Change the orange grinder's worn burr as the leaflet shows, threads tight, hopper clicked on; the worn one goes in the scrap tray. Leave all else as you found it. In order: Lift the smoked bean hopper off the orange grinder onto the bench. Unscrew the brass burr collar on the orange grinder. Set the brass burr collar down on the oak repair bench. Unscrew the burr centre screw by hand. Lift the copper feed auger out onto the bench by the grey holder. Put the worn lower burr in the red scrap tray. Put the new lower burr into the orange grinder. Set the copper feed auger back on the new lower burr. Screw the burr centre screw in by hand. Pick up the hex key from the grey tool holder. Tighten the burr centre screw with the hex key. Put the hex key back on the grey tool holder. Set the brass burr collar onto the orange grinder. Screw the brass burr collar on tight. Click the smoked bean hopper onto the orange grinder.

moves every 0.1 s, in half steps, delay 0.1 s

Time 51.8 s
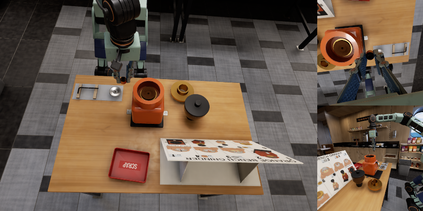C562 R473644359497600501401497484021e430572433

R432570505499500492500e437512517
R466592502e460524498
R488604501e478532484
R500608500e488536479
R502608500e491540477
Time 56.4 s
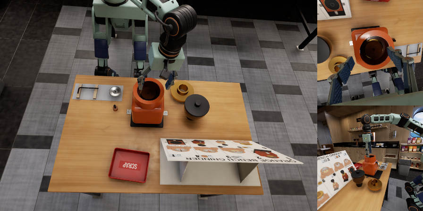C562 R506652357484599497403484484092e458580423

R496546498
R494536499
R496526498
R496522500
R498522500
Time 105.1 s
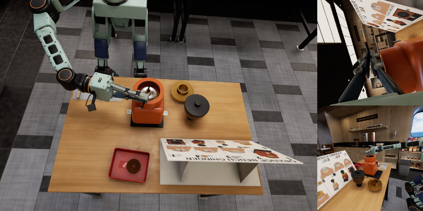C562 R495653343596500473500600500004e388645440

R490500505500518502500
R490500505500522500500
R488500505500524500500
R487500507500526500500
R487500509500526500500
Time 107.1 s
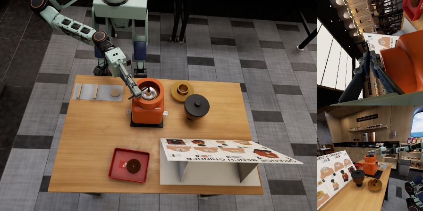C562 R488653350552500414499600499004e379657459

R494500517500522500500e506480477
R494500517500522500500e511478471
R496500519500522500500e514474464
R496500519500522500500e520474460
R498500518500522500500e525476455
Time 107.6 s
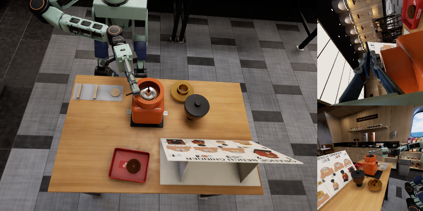C562 R487653352532500405499600499004e382652451

R498500518502522500500e531476452
R498498520502522500500e535478452
R500498520500522500500e539496456
R500498520498522498500e546512459
R502498520500522498500e546502457
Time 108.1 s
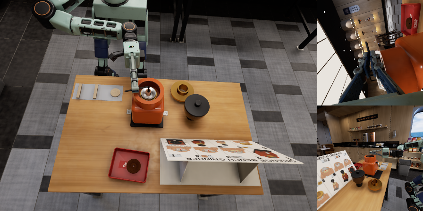C562 R487653355508500400499600500004e394648435

R502498518
R502498514500504500500
R502498514
hold
R501498512500498498500
R501498508500488500500
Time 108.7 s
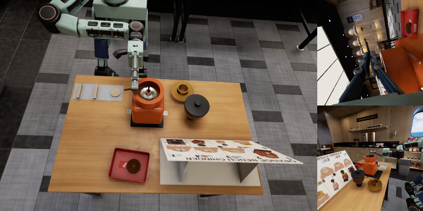C562 R487654356503500400499600500004e398648432

R500498502500478500500
R500500498500472500500
R502500496500474498500
R502498498500482500500
R502496498
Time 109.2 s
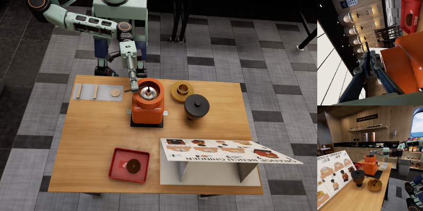C562 R487653355522500403500600500004e386641442

R502492500
R502488502
hold
hold
hold
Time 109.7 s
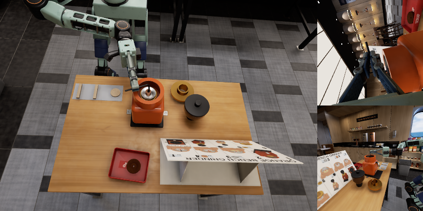C562 R487651355523500403499600500004e386640442

R488486503504490504500
R477476511509480507500
R468476520513472509500
R468484520515468510500
R466486520515466510500
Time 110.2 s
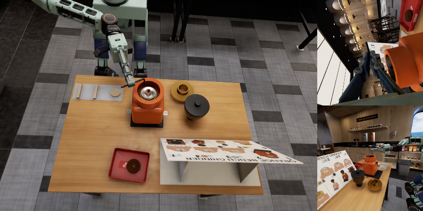C562 R482647358538508408494600507004e377627452

R462486522515464510500
R462486522515464512500
R464488522515466512500
R466490520514466515500
R466496518512466515500
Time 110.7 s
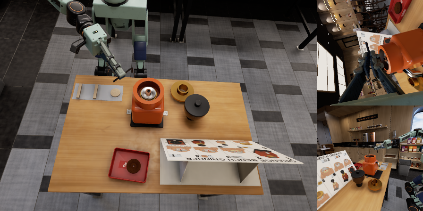C562 R473644363563526427479597516004e371604475

R468500518510466515500
R470504517506466517500
R470508517504466518500
R474512517504466520500
R475516515502466520500
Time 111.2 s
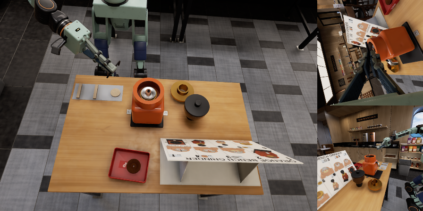C562 R464644368577541452460591512004e373594479

R477520513500468522500
R477524513498468522500
R479526512496468521500
R481530510494468521500
R481532510492468523500
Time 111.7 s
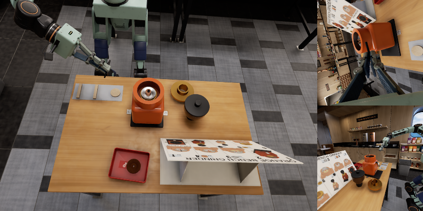C562 R457651372579557477440580493004e377592470

R483532510492468523500
R483530510492470521500
R481532510492470521500
R481532510492468523500
R483532508492470523500
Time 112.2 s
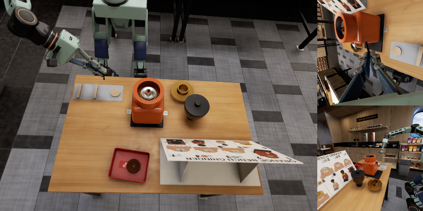C562 R452660375570571495431565468004e381592462

R483532508490470521500
R481530510490470521500
R481530510492470521500
R483530508492468521500
R483532508492468521500
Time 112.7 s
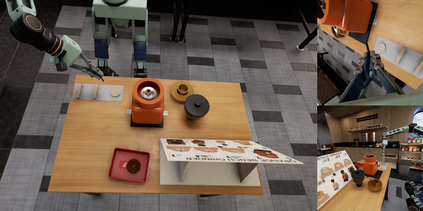C562 R447668378554584507433548443004e385590455

R483532510492470523500e514496482
R481532510492470523500e514494484
R481530508490470521500e517490486
R481530508490470521500e515490488
R481530508492470521500
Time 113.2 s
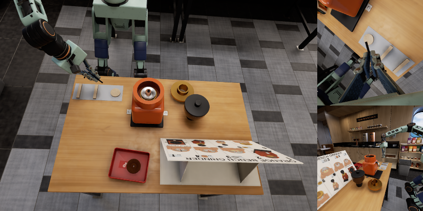C562 R443676380536593512443531424004e388589452

R481532510492468523500
R483530508492470521500
R483530508490470521500
R481530508490470521500
R481530508492468521500
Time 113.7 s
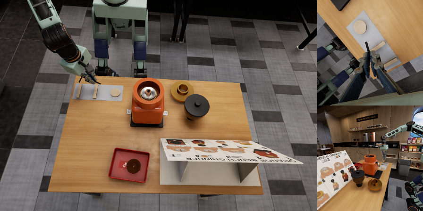C562 R438685382513599511463515408004e392586449

R481530508492468523500
R481532508492468523500e513490493
R483532508490470521500e511494493
R483536508490470519500
R488544505494478515500
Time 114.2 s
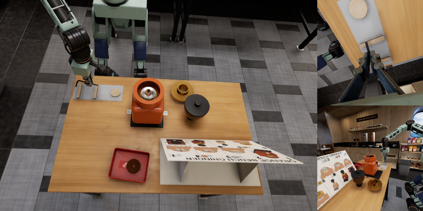C562 R433694385490599504490503401004e396583446

R492550503497488508500
R496542500
R498528502
R500514500
R498510502500500502500
